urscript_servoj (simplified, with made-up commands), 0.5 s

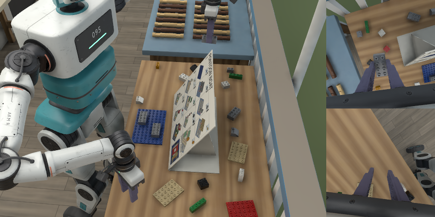R joints 66 61 -83 113 -106 82 -14, 400 -279 83, 0 0 -100, -92 40 0, 39. L joints 108 83 -100 105 94 -96 35, 389 455 248, 1 0 -100, 23 -97 0, 30. Torso joints 392. Base. Camera 769 -745 1067, -32 63 -71, 90 44 -1
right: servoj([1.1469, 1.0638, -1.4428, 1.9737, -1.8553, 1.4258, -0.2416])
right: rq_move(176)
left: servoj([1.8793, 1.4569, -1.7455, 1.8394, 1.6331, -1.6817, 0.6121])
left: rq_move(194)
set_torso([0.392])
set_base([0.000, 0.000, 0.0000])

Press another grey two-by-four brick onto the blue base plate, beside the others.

right: servoj([1.1490, 1.0651, -1.4443, 1.9749, -1.8542, 1.4245, -0.2416])
left: servoj([2.0195, 1.3260, -1.6251, 2.0123, 1.8374, -1.8621, 0.6505])
left: rq_move(255)
